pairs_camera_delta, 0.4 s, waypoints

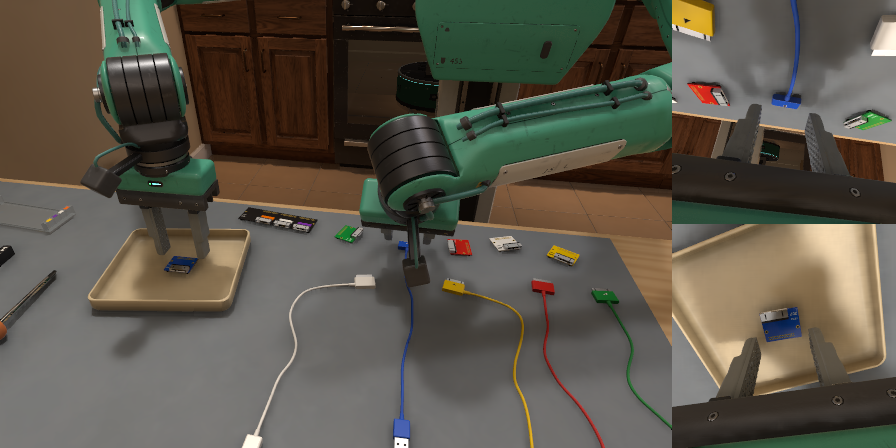R -206 29 591, 0 83 55, -99 -9 13, 46. L 100 13 615, 14 34 93, -98 -11 18, 42. Camera 382, 0 -83 -56

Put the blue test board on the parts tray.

R: position x=+0 y=-59 z=-40 rotation rx=+0.0 ry=-0.1 rz=+0.0 | L: position x=+0 y=-59 z=-40 rotation rx=+0.0 ry=-0.1 rz=+0.0
